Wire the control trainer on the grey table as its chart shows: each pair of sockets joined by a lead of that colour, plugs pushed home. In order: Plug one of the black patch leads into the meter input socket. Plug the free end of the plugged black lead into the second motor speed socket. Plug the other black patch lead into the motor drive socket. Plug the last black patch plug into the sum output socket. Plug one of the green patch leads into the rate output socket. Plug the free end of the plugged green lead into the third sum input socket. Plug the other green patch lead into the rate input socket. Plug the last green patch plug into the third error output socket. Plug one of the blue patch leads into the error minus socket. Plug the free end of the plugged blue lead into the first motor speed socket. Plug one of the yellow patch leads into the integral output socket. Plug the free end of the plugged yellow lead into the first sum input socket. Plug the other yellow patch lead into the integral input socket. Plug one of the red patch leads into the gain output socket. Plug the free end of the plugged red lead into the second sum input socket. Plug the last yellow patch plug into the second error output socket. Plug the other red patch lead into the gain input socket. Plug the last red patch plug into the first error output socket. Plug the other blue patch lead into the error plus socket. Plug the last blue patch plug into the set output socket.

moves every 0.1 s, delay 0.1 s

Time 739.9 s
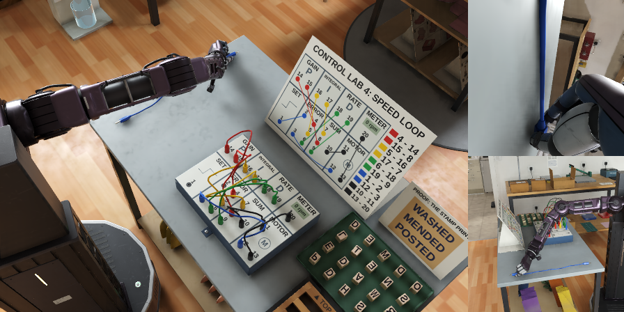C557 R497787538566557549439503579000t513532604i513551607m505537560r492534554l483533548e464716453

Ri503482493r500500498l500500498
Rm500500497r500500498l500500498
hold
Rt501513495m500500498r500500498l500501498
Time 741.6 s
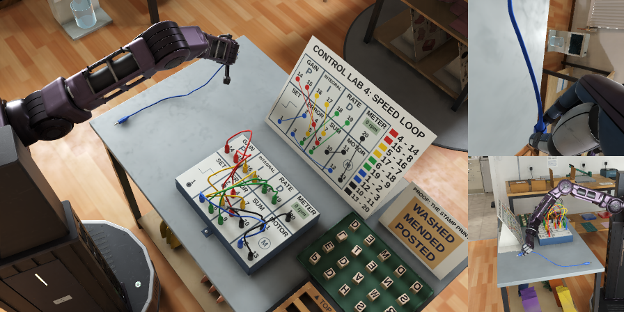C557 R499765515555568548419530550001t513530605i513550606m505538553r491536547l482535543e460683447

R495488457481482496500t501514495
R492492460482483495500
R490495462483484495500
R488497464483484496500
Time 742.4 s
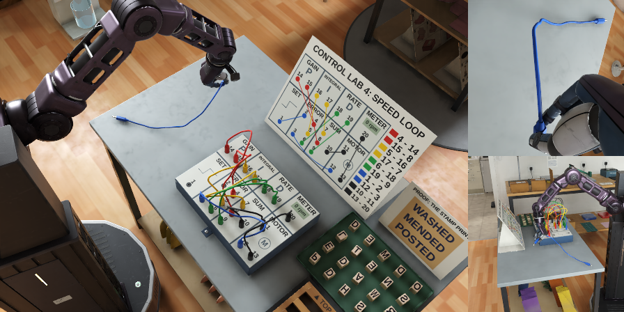C557 R491759483544583534414550488001t513530604i514550606m505538553r491536547l482535543e447666452

R482501472484485496500
R482501471484484496500
R483501470483484496500
R484500469483484496500
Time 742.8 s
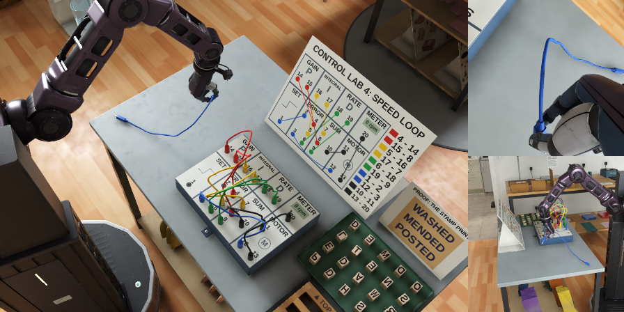C557 R484760471543587525423549459001t513530604i514550606m505538553r491536547l482535543e440662457

R486500468483484496500e479500520
R488499466483483496500
R492498463482483496500
R496496460482483495500t502515495
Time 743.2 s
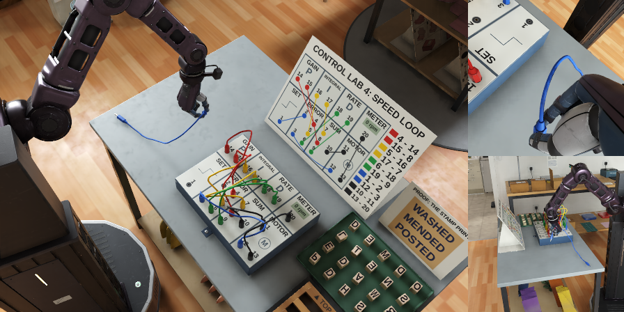C557 R478760458543589514439540431001t513530604i514550606m505538553r491536547l482535543e431660464

R501495456482483495500
R506494454482482495500
R511494452483484495500
R515496452485485495500
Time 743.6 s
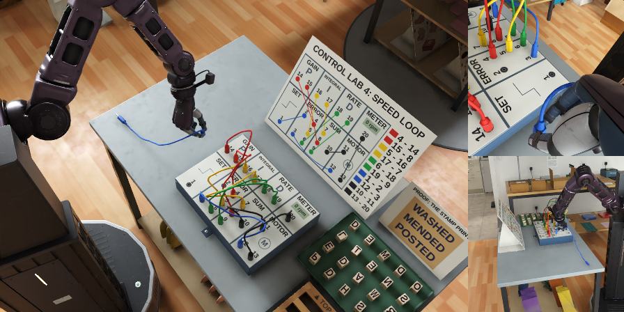C557 R479758440547588502462523410001t514530605i514550606m505538553r491536547l482535543e426663471

R518498454487487495500
R519501459489489496500
R518504465491492497500
R516506471494495497500
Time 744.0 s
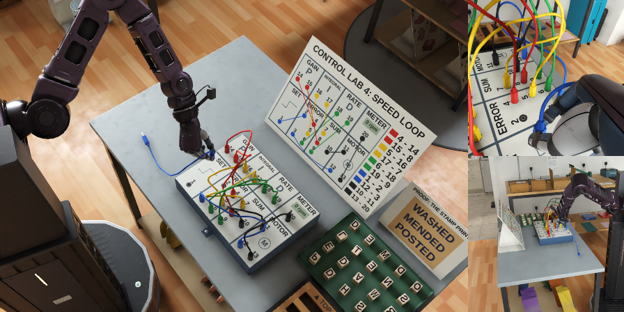C557 R486758419552585495482505402001t514530605i514550606m505538553r491536547l482535543e432675477

R513507478496497498500
R509508484498498499500
R505508490499499499500t500513496i502486495
R503507494t499508497i501490496
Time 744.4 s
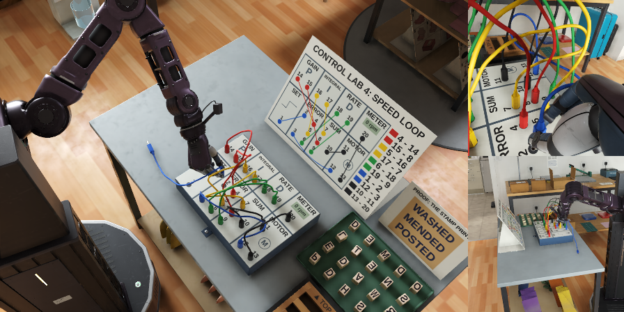C557 R491761411554584493487500401001t514530605i514550606m505538553r491536547l482535543e437681477

R501505498t499507498i500491497m500500501r500500501
R500503499r500499501l500500501
Rm500500502r500499501
hold
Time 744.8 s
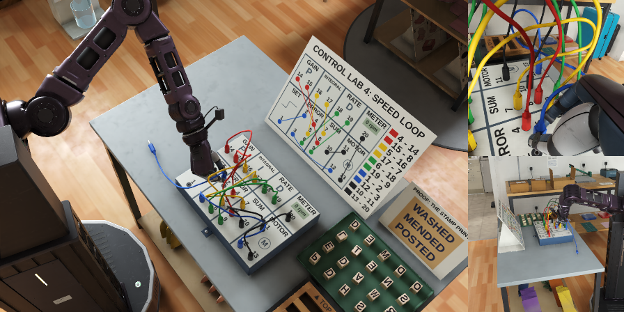C557 R492763409554584493487500401002t514529605i513550606m505537554r492536548l482535543e439685477

hold
hold
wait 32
R499500501
R499501501499500501500
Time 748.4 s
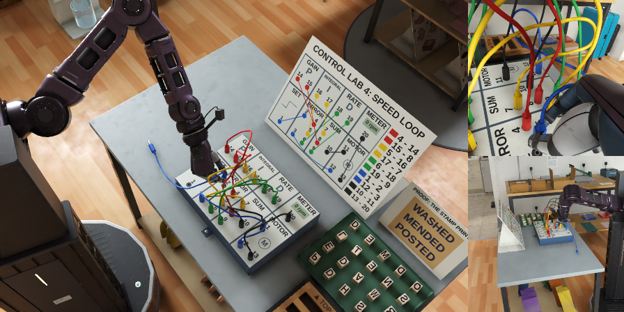C557 R492763409554584493487500401002t514529605i513550606m505537555r492535548l482535544e439685477

R499503500498500501500
R498505500498500502500
R499505500
R499505500
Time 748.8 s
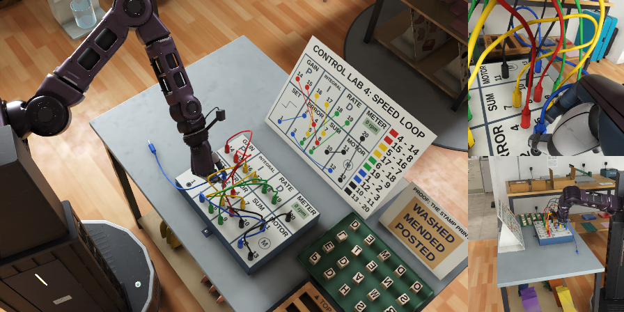C557 R492765410552585491487498401002t514529605i513550606m505537555r492535548l482535544e439686477

R499505499
R499505500
R499503500
Rt500509497r500500501l501500501
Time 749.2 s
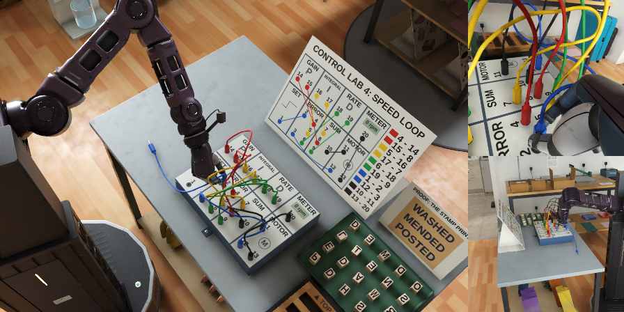C557 R492767410552585491487497401002t514529605i513550606m505537555r492535548l482535544e440688478

Rt500510497i502489497
R499501500t500511496i502488496m500500499r500500499l500500499
Rt500512496i503486495m500500498r500501498
Rt500515495i503484494
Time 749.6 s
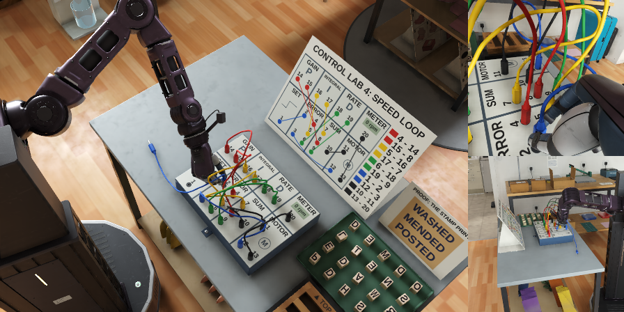C557 R492767409552585491487497401001t514530605i513549606m505538555r492535549l482535544e440689478

R499501501500500501500t502526488i505474487m500499500r499500500
R499502501500500502500t504537478i507463475m500500501r500500501
R500503501500500503500t505539475i508461472m500501500r500501500
R500504501500500504500m500501499r500500499
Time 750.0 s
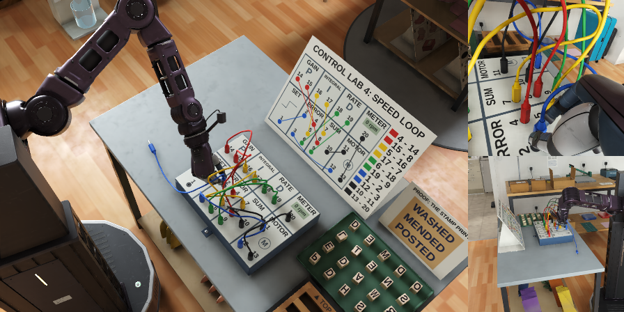C557 R492767410551586491487497401000t515531604i513549606m505537554r491536548l482535543e440688477

R500506502r500500499
R500508503501500502500t504537476
R500509504
R500512505
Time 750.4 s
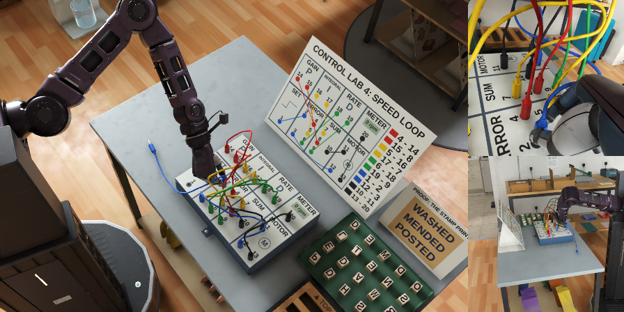C557 R492769410548587491486497401000t515534603i513551606m505538553r491536547l482535543e442688476

R500513504
R500512503
R500508502t500531479
hold
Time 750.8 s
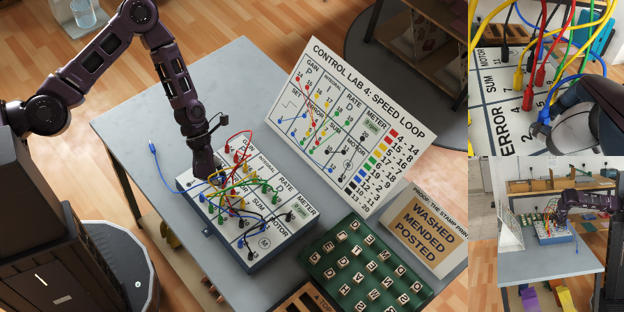C557 R492772411548587490486496401000t520539602i512555607m505538553r492536547l482535543e442690477

hold
hold
hold
R500508503
R501509503
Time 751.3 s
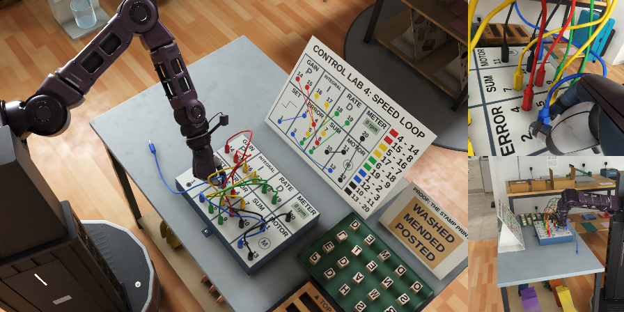C557 R492772411548587490486496401000t520539602i512555607m505538553r492536547l482535543e442691477

R501510504
R501510504
hold
Rt497526482i511452471
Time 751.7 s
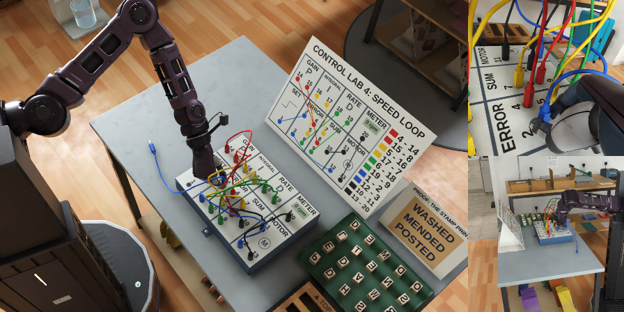C557 R492773412548587490486496401000t522542600i512558607m505538553r492536547l482535543e442692478

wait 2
R501506503
R501504504
R502504505502503500500
R502505505502507500500
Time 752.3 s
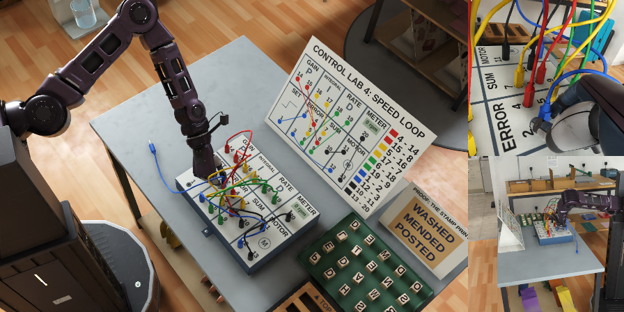C557 R492773412548587489486495401000t522543600i512559607m505538553r492536547l482535543e442691477

R502506505502510500500
R503508505502512500500
R503509504502514500500t497523483i511449470
R503510504502512500500
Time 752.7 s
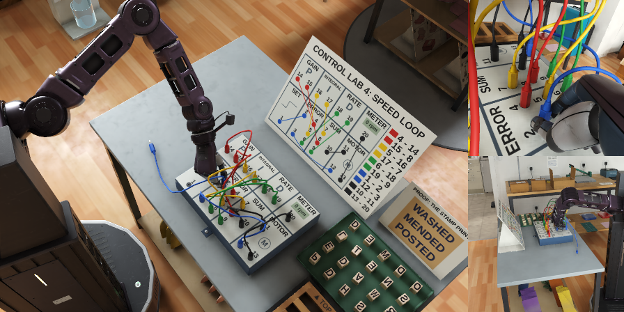C557 R493773412546587482471495404000t522544600i512560607m505538553r492536547l482535543e443690475

R502511504502504500500
R501510503503495500500
R500510502503489500500
R499510502503487500500
